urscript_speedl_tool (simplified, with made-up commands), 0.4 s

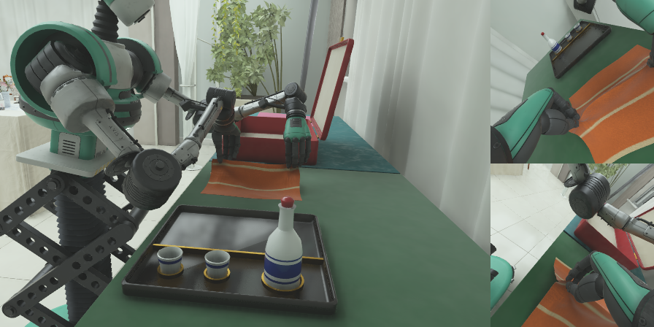R -65 278 1021, 0 100 1, 9 -1 100, 0, tips 15 43 123, 21 55 126, 4 53 125, -13 49 122, -27 50 109. L 147 278 1002, 6 100 0, 9 -1 100, 0, tips 14 -42 125, 22 -52 126, 4 -50 126, -12 -47 122, -27 -49 110. Base. Camera 351, 1 27 96, 100 -4 0

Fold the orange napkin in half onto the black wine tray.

right: speedl(in_tool([0.014, -0.023, -0.118, 0.00, -0.01, -0.28]), a=5)
right: rq_move(255)
right: set_thumb([0.000, 0.000, 0.000])
right: set_index([0.000, 0.000, 0.000])
right: set_middle([0.000, 0.000, 0.000])
right: set_ring([0.000, 0.000, 0.000])
right: set_little([0.000, 0.000, 0.000])
left: speedl(in_tool([0.012, 0.026, -0.117, -0.04, -0.28, -0.27]), a=5)
left: rq_move(255)
left: set_thumb([0.000, 0.000, 0.000])
left: set_index([0.000, 0.000, 0.000])
left: set_middle([0.000, 0.000, 0.000])
left: set_ring([0.000, 0.000, 0.000])
left: set_little([0.000, 0.000, 0.000])
set_base([0.000, 0.000, 0.000])
